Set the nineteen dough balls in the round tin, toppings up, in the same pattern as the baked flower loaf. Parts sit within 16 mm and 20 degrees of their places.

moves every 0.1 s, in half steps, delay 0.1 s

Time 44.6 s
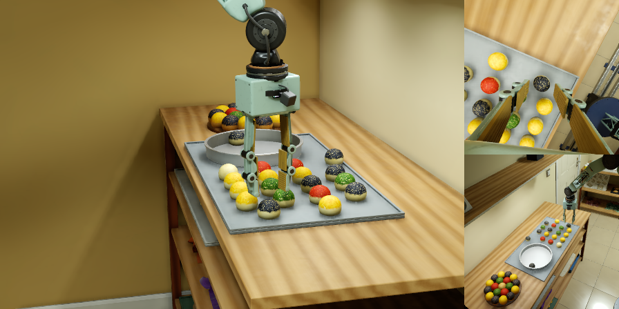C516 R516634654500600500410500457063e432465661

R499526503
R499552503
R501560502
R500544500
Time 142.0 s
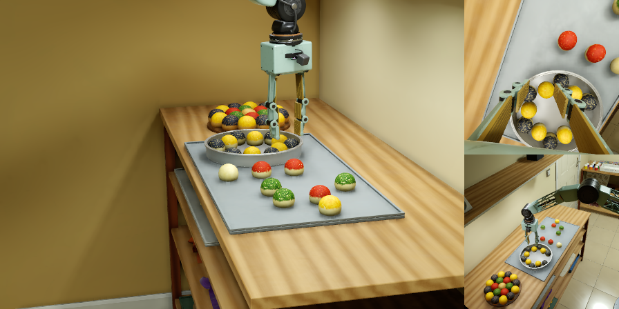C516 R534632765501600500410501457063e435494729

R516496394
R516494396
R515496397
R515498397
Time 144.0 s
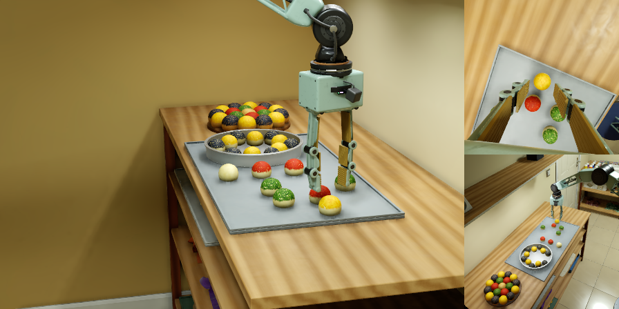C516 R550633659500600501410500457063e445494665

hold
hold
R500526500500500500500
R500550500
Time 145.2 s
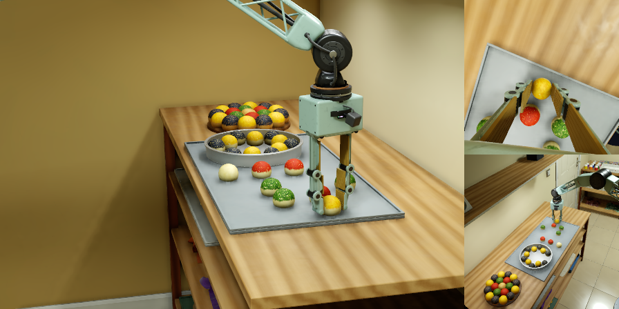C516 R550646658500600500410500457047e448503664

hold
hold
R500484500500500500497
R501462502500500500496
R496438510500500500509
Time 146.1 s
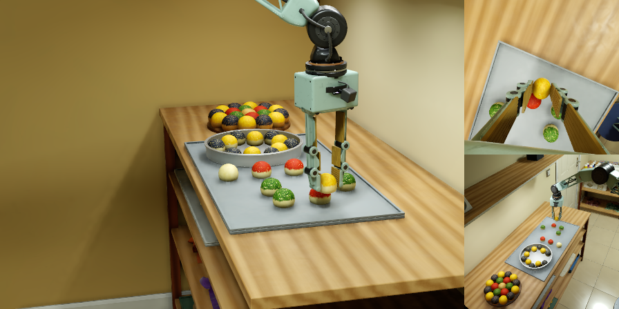C516 R547633664501600501410501457044e444490668

R450488600499500503490
R449492598
R450492600
R463496573
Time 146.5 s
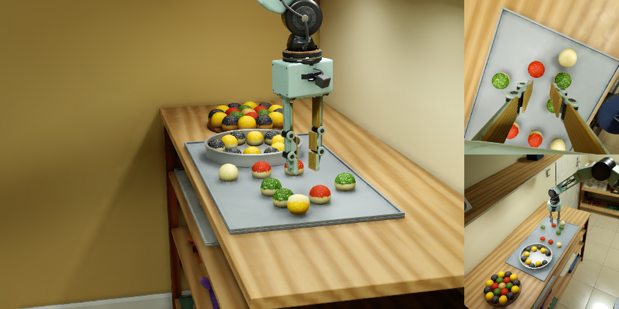C516 R536630686501600499410501457044e439478682

hold
R498502501
hold
hold
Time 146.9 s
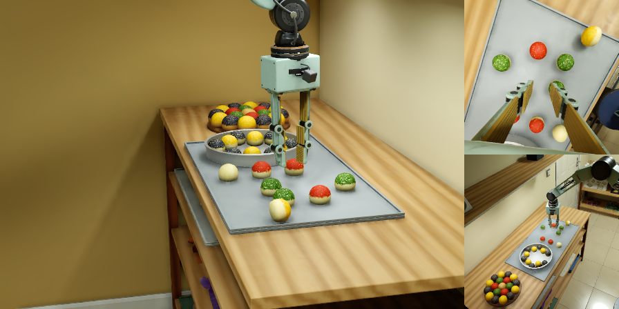C516 R531630696501600499410500457044e437474688

hold
R500500500500500500500
hold
hold
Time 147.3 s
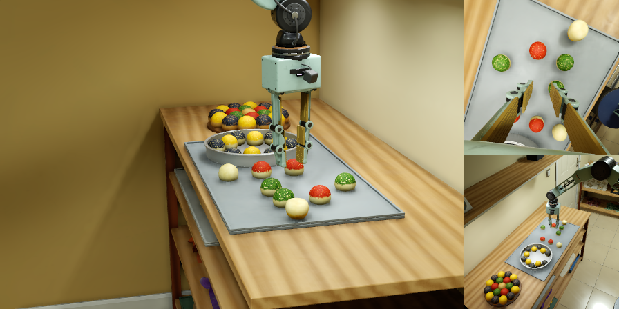C516 R531630696500600500410500457044e437475687

hold
hold
hold
hold
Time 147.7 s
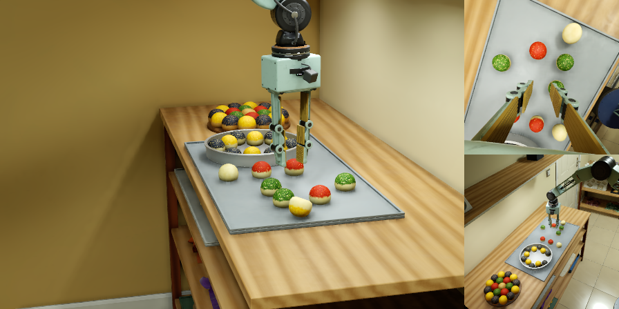C516 R531630696500600499410500457044e437475687

hold
hold
hold
R500496489495500498520
R500492478487500494500
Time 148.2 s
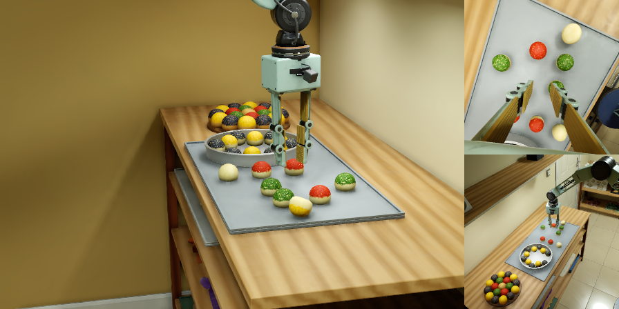C516 R531630696500600499410500457044e437475687

R501488465481500490500
R501488454474500489500
R500492442469500487500
R501498439465500484500
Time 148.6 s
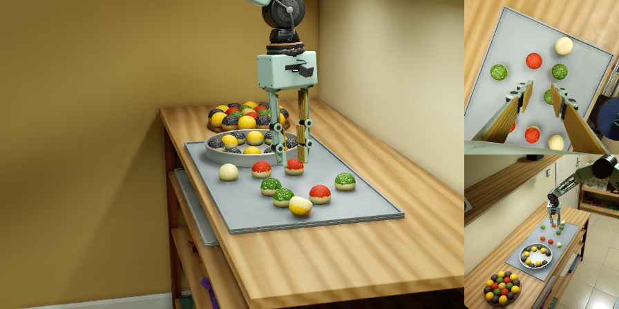C516 R531628688506599487410500457044e434470689

R502500436463500483500
R502502436463500483500
R501508437463500483500
R501514439461500483500
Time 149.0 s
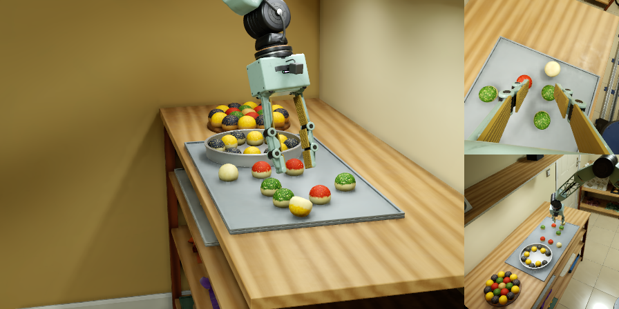C516 R531628674518592464410501457064e433468693

R503518443464500485500
R503520449465500484500
R501520461471500486500
R501516476477500490500
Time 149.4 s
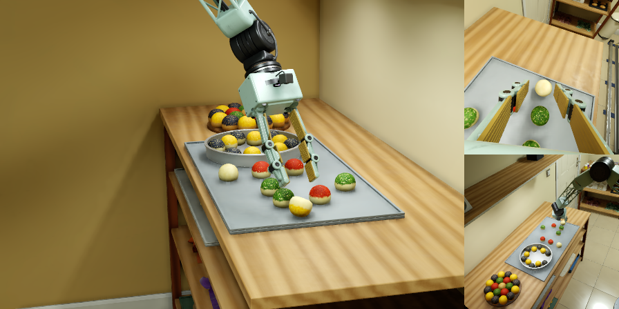C516 R532632662527578444410500456064e435474697

R501510487
hold
hold
hold
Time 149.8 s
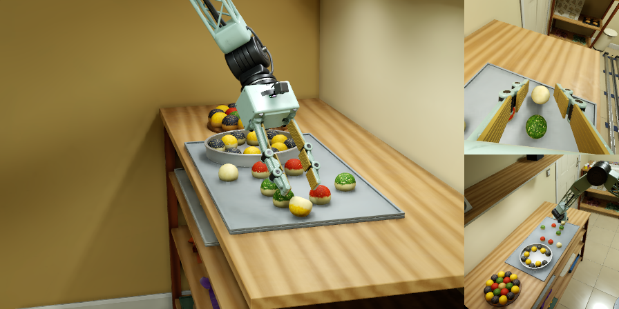C516 R532634658531571437410500456064e437479699

hold
hold
R499500498504502500500
R499500498513504501500
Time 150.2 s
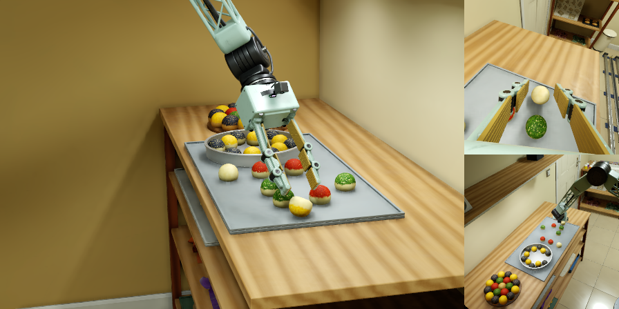C516 R532634658531571437410500456064e437479700

R499498496520506503500
R500496496527508504500
R500498496535510505500
R500498496537510507500
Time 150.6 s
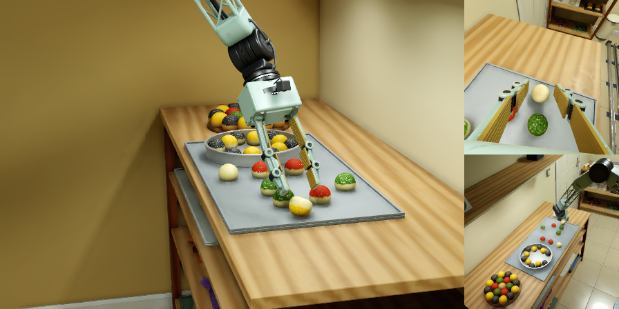C516 R532634658527579445408504461064e436475694

R500496494539510506500
R500496496539510506500
R500498494541510505500
R501500493541510505500
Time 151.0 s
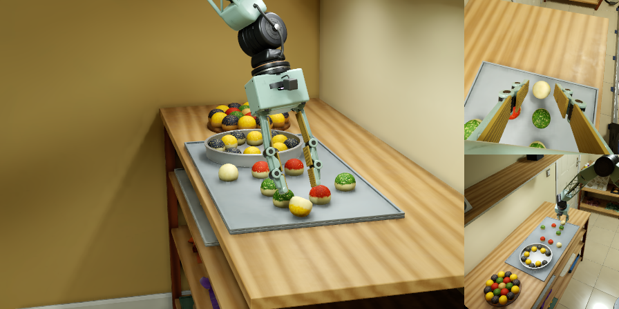C516 R532633657520592465405509470064e434469682

R501498493541510505500
R500498496539510506500
R500500496541510505500
R501500493541510505500
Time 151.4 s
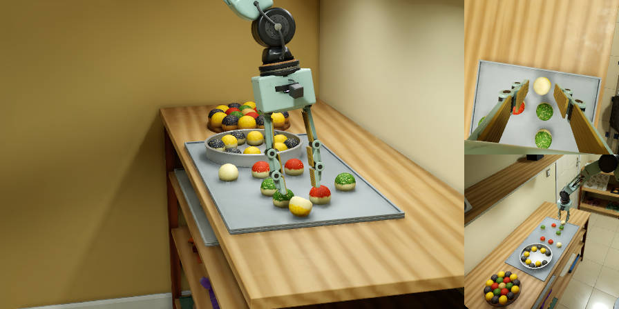C516 R532633656514598490403512481064e434468668

R501500491541512505500
R500500496541512505500
R500500496541510505500
R500502494541510505500
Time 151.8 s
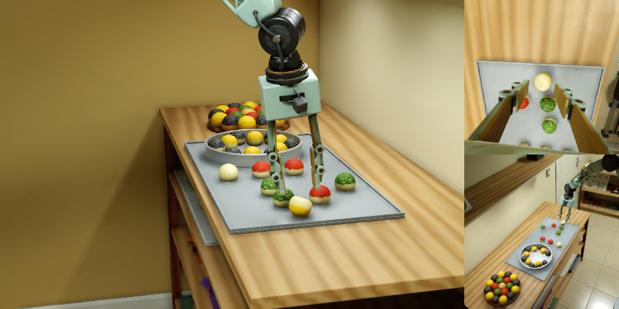C516 R532633655511599513401512492064e435472653

R501502493540510503500
R500502494540510503500
R500502496540510503500
R500502496541512505500
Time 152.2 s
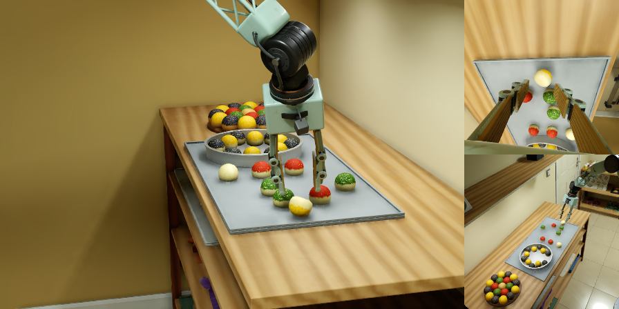C516 R532633653509592538400509502064e436480640

R500504496541512505500
R500506496538510502500
R499506496530508501500
R499502498522506502500
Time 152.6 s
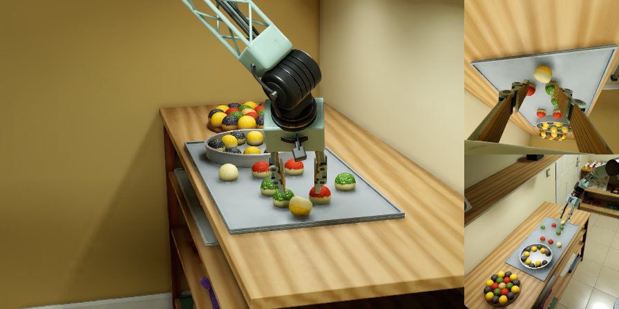C516 R532633652510578562401502513064e437492627

R500502500513502501500
hold
hold
hold
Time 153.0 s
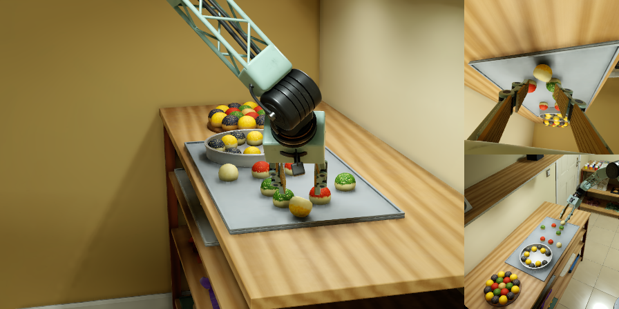C516 R532634652511571570401500516064e438498623

R500524496
R502548495
R503554497
R500544500
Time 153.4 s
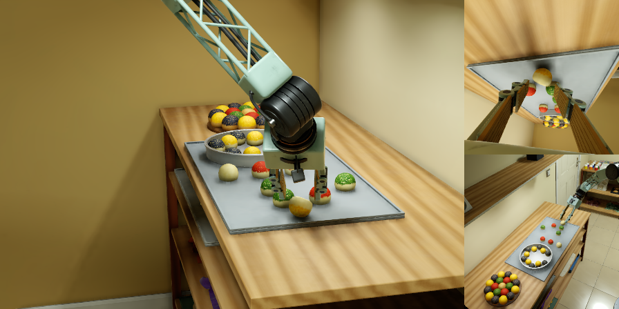C516 R532639651511571570401500515064e439502622

R499528498
R500518500500502500481
R500506500
R500502500
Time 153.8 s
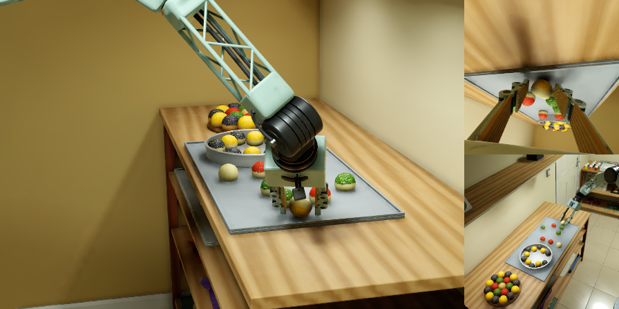C516 R533646651511570570401500516064e440508621

R500502500
hold
hold
hold
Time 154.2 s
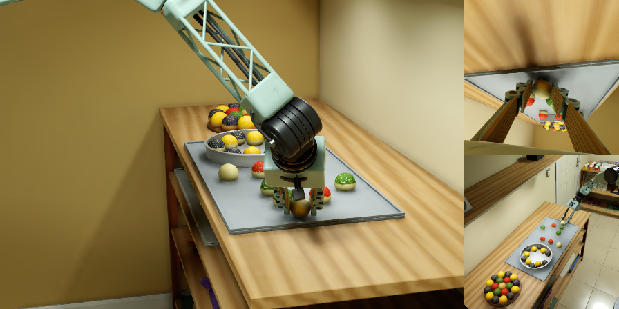C516 R533646651511570570401500516047e440508621

hold
hold
hold
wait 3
R500484500
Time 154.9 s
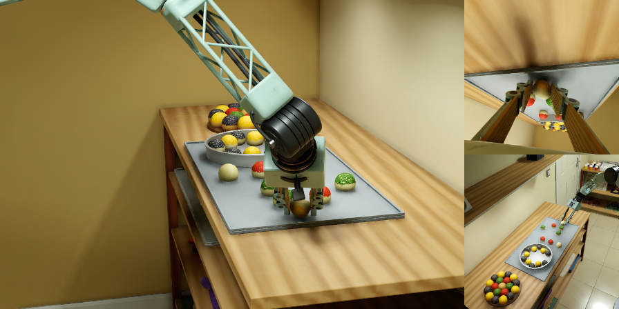C516 R533646651511570570401500516046e440508621

R500462500
R500434500
R500424500496500500500
R494442502484500502500
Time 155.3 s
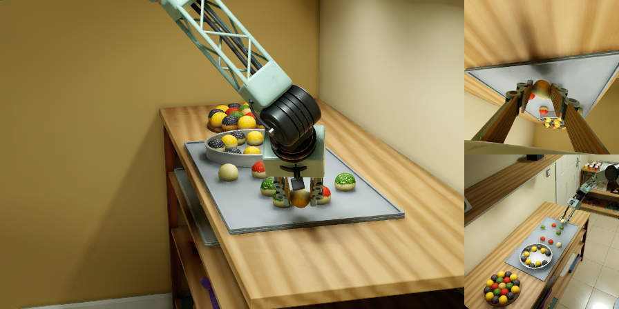C516 R533638651512570570401500516046e439501622

R488468503470498506500
R485488506464498508500
R481494507463498509500
R479496506460500508500
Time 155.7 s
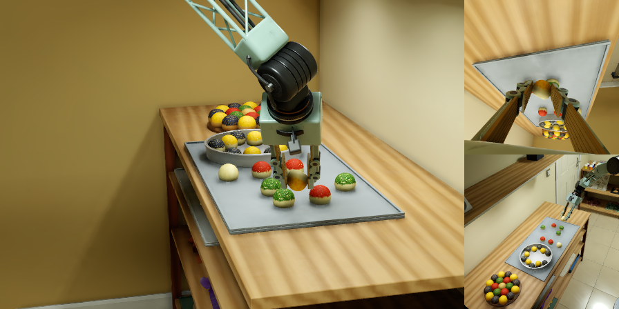C516 R530630652510582557401501516046e436485630

R478496509460500508500
R478498509460498508500
R477500507458498508500
R479500506458500508500
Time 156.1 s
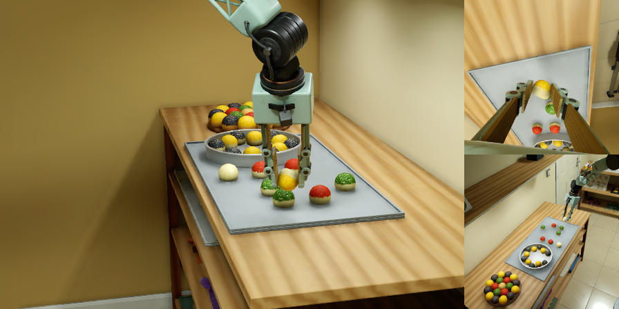C516 R526629653507593536401501517046e433472644

R480502508458500508500
R480504508458498508500
R478504509460498508500
R478502509460500508500
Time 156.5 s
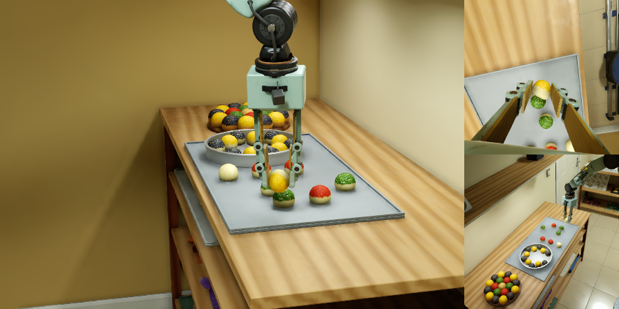C516 R521629655501600505401501516046e432466659

R479504506458500508500
R481506507458500508500
R480506508460500508500
R480508508460500508500
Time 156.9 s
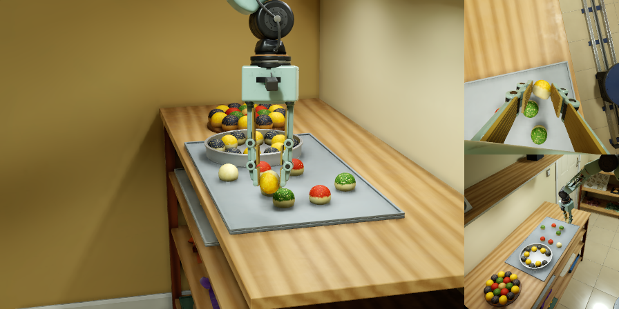C516 R516630656497597477401500516046e433466674

R480508508458500508500
R481510507458500508500
R481510506457500506500
R481512506459500506500
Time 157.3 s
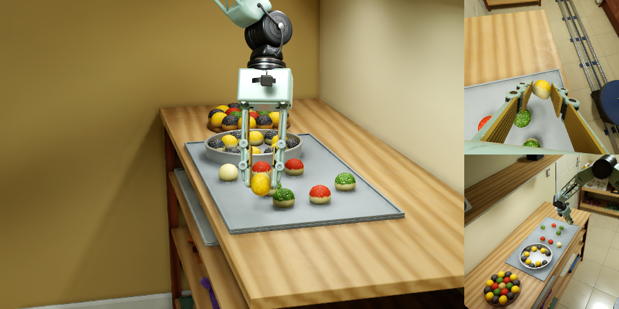C516 R512631657492589455401500516046e436473689

R483512507464498506500
R489512504470498506500
R493512503478500505500
R497524503488500503500
